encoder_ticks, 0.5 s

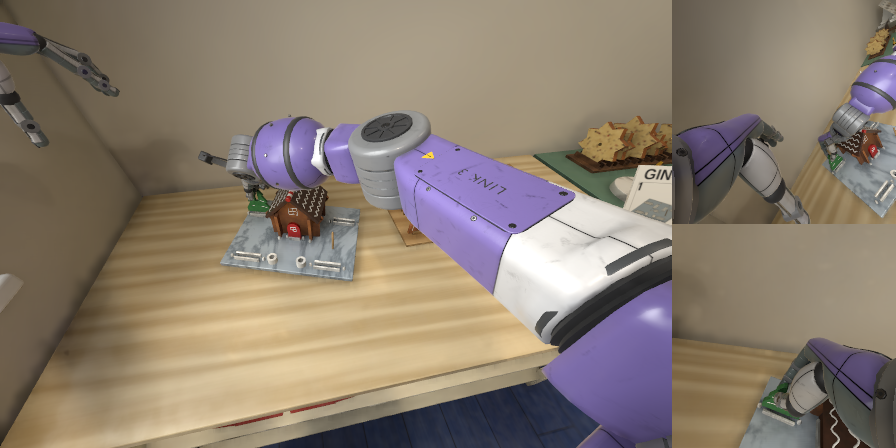R joints 110 9 -107 49 57 -51 100, 738 -54 90, 19 27 -94, 83 -56 1, 0, tips 16 38 123, 16 56 124, 6 45 63, -10 43 56. L joints 107 33 -39 70 82 -80 -21, 650 150 374, 17 -20 -97, -63 74 -26, 96, tips 15 12 123, 21 -106 124, 4 -106 125, -13 -107 122. Torso joints 428. Base. Camera 161 -35 512, 64 -30 -71, -43 -91 0
3301,2149,833,2601,2693,1467,3186,0,16,38,123,16,56,124,6,45,63,-10,43,56,3260,2419,1606,2843,2983,1139,1813,96,15,12,123,21,-106,124,4,-106,125,-13,-107,122,428,0,0,2048

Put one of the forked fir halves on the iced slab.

3281,2131,830,2573,2676,1470,3197,0,16,44,121,17,49,122,6,45,63,-10,43,56,3260,2420,1606,2843,2984,1139,1813,96,15,12,123,21,-106,124,4,-106,125,-13,-107,122,428,0,0,2048
